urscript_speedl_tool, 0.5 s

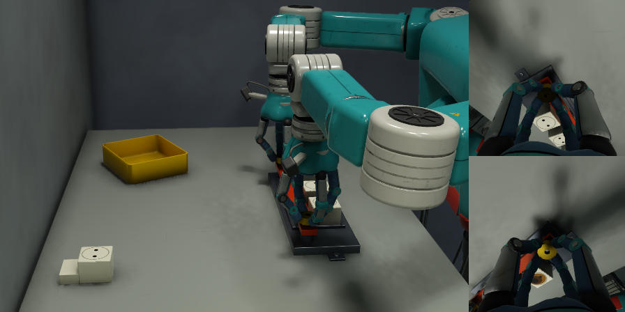R 93 451 1252, 0 100 0, 99 0 12, 22, tips 0 -17 123, 18 0 122, 0 18 122, -18 0 122. L 114 450 985, -1 100 0, -94 -1 -33, 22, tips 0 18 122, 18 0 123, 0 -18 123, -18 0 123. Base. Camera 508, 0 34 94, 100 0 0

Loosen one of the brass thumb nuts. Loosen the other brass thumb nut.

speedl(in_tool([-0.001, 0.001, 0.000, 0.00, 0.00, -2.17]), a=5) # right
rq_move(240) # right
set_thumb([0.000, 0.000, 0.000]) # right
set_index([0.000, 0.000, 0.000]) # right
set_middle([0.000, 0.000, 0.000]) # right
set_ring([0.000, 0.000, 0.000]) # right
speedl(in_tool([0.000, 0.000, 0.001, 0.01, 0.01, -2.16]), a=5) # left
rq_move(240) # left
set_thumb([0.000, 0.000, 0.000]) # left
set_index([0.000, 0.000, 0.000]) # left
set_middle([0.000, 0.000, 0.000]) # left
set_ring([0.000, 0.000, 0.000]) # left
set_base([0.000, 0.000, 0.000])
